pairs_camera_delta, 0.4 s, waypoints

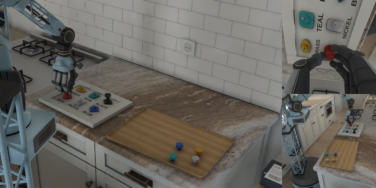R -369 -33 2007, -2 89 46, -52 39 -76, 27, tips 0 -23 176, 30 15 177, 0 27 178, -30 14 176. Camera 1913, 2 -88 -47

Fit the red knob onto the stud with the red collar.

position x=-1 y=+1 z=+0 rotation rx=+0.1 ry=-3.0 rz=-1.6 grip=-1 thumb thumb_x=+0 thumb_y=-1 thumb_z=+0 index index_x=+0 index_y=+0 index_z=+0 middle middle_x=+0 middle_y=+0 middle_z=+0 ring ring_x=+0 ring_y=+0 ring_z=+0
